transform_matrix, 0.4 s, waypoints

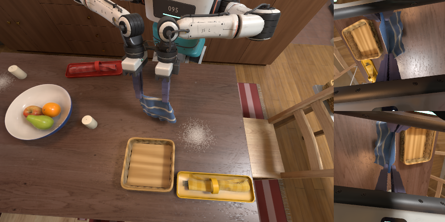R 562 0 197, 37 13 -92, 92 9 39, 10. L 547 110 204, 37 12 -92, -92 -9 -38, 3. Base. Camera 845 215 754, -41 -13 -90, -34 94 2
right matrix: -0.133 0.918 0.374 0.562 0.988 0.092 0.126 0.000 0.081 0.386 -0.919 0.197; gripper: 0.010
left matrix: 0.131 -0.920 0.368 0.547 -0.989 -0.093 0.118 0.110 -0.074 -0.379 -0.922 0.204; gripper: 0.003
base: 0.000 0.000 0.000

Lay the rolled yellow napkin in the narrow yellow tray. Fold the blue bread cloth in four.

right matrix: 0.014 0.941 0.339 0.550 0.991 -0.058 0.120 -0.001 0.132 0.334 -0.933 0.201; gripper: 0.005
left matrix: -0.015 -0.939 0.345 0.551 -0.991 0.059 0.118 0.109 -0.131 -0.340 -0.931 0.215; gripper: 0.000
